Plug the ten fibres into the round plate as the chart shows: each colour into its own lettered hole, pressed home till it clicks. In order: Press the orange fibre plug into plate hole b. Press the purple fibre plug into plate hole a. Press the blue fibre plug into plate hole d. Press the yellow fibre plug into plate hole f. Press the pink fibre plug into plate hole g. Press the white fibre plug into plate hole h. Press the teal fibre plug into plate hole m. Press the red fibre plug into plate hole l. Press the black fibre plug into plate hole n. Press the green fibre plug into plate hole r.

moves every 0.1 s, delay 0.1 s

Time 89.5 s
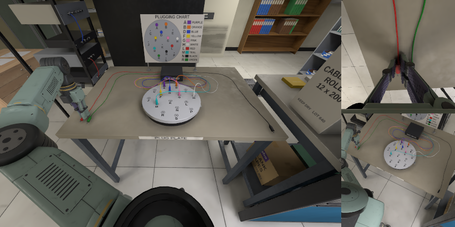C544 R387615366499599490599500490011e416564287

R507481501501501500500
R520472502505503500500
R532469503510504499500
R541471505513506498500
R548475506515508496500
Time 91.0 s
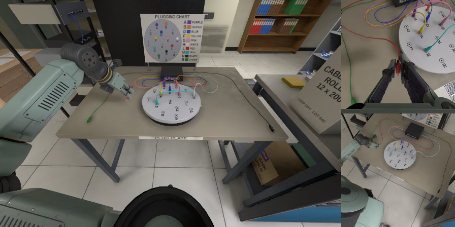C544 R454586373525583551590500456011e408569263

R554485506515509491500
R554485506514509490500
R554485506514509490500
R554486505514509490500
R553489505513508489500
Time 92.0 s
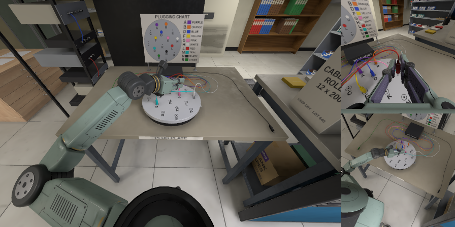C544 R513578378567533567571500429011e414598279

R513531501505504495500
R506525501502502497500
R501517500
R500510500
R500505500
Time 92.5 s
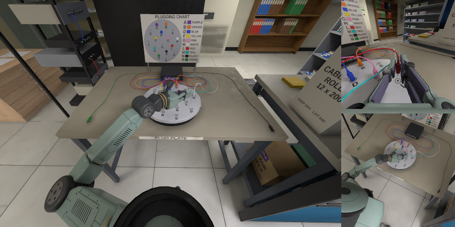C544 R520592378574520564566500425011e420616277

R500503500
hold
hold
hold
R500503501499500500500
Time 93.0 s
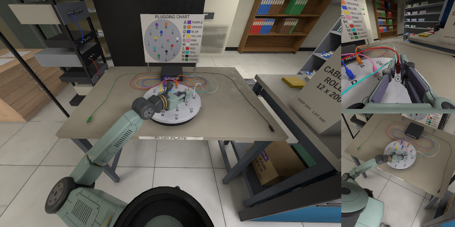C544 R520593378574521564566500425011e420617276

R500506501
R500506500
R499505500
R500504500
R500505500
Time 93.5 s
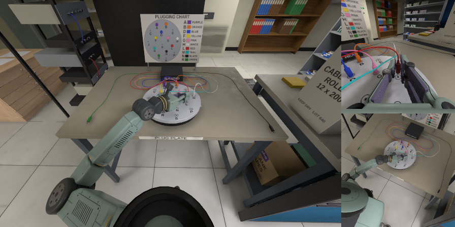C544 R520596378574521564566499425011e420618276

R499505499
R497505498
R497508498499500500500
R498510499
R499510500
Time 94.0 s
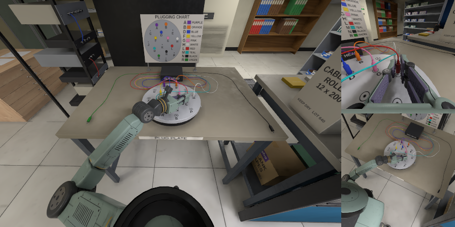C544 R519598378574520564566499425011e421620274

R499509500
R499510501
R500509501
hold
hold
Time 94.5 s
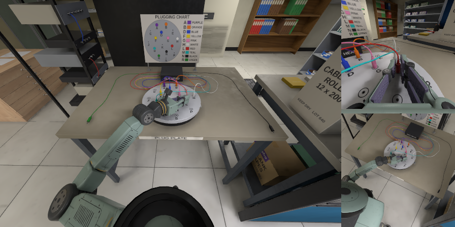C544 R519600378574519564566499425011e422622272

R499503501
R499500500
R499499500
R499498500
hold
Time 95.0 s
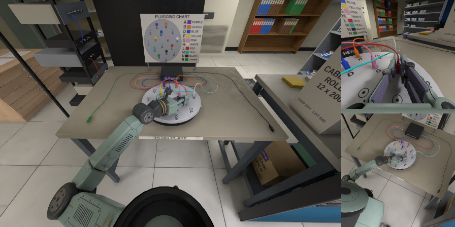C544 R519600378574521564566498425011e421621273

hold
R499498500500499500513
hold
hold
hold
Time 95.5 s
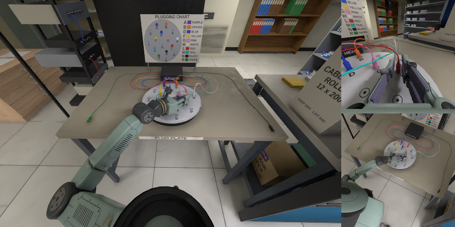C544 R519599378573521565566498425021e421620273

hold
hold
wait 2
R494493495
R489484490500500501500
R488472488497498504500
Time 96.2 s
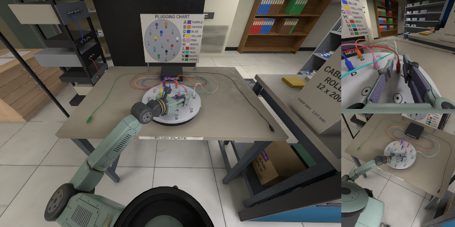C544 R517597376573521565567498425024e420620272

R493465489493495507500
R506469489491494509500
R520477489490494510500
R532487490490494510500
R539495490489493509500
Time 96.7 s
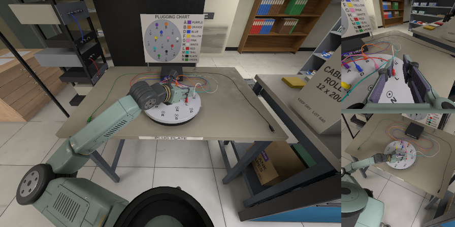C544 R520582370562541567574499432024e414597280

R544500489488492510500
R545503490487492510500
R546504491486492510500
R546505490486492510500
R547506489486492509500
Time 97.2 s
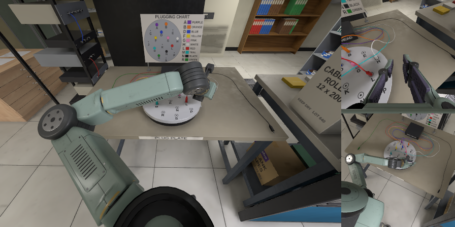C544 R545583364542567561583499444024e430567307

R546507489485492509500
R546506489485492508500
R545506490485492507500
R547506489485492507500
R547506489485492507500
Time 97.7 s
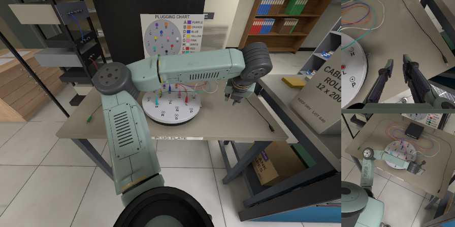C544 R570586358521587544591499458024e464548327

R547505489485492506500
R546505490484492505500
R546506490484492505500
R547508489484493505500
R546509489485493504500
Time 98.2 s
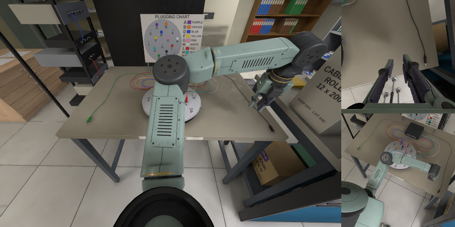C544 R596589352505598517596500473024e501545332

R545511490485492503500
R541514491486493502500
R536517493488494501500
R526518495493496500500
R515517497498498500500
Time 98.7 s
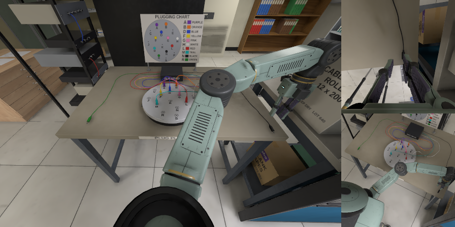C544 R618597346498600490599500485024e533553327

R507512500
R503508501
R501504500
R500502500
hold
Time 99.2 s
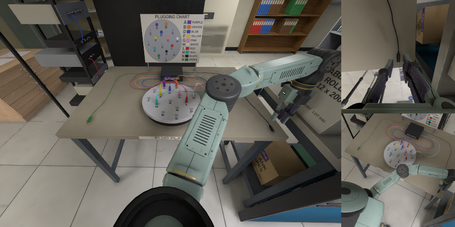C544 R621602346498599490599500486024e537557326

hold
hold
R500507501
R501515502
R501519503499500500500
R501518503
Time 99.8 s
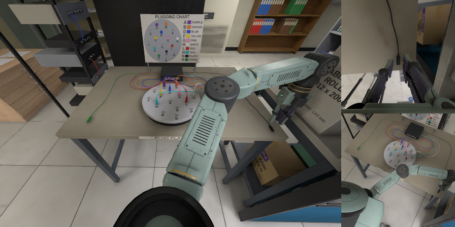C544 R621606346498599490599500486024e537558327

R500516502
R500514500
R500512500
R500510500
R500506500
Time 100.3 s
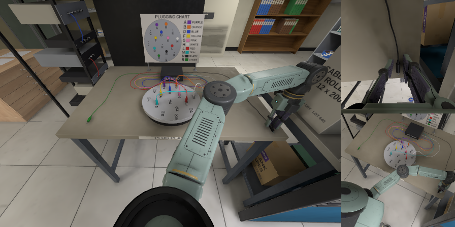C544 R622615347498599489599500486024e536563328

hold
R500503500
hold
R500503500500499500476
hold
hold
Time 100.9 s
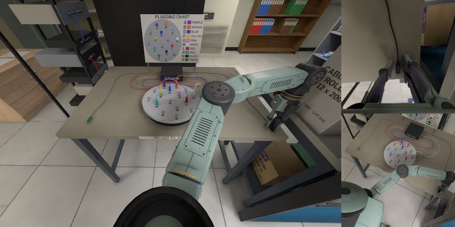C544 R622615347500599490599499487022e536563328

hold
hold
hold
hold
hold
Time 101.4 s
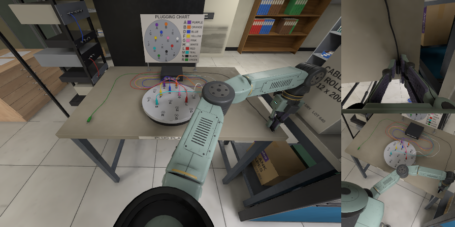C544 R622615347500599490599499487011e536563328

R496492501
R491482502501501501500
R481471503505503500500
R470468505510505499500
R462471507514506497500e450480511
